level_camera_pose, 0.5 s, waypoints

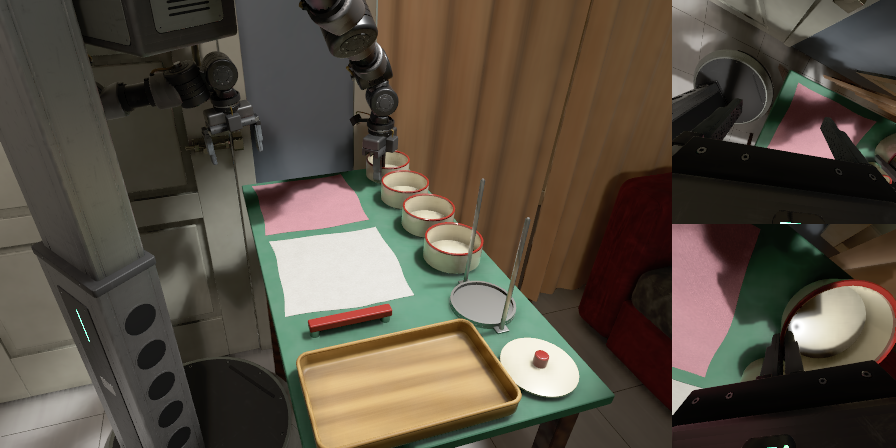R 107 593 1157, 0 100 0, 51 0 86, 5. L -257 504 1113, 5 100 7, 88 -8 47, 110. Base. Camera 625, -1 54 84, 100 1 0
R527648539500600500551500586005 L436626528505600507588492547110 B500500500

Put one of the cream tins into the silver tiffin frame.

R527630539500600500551500586000
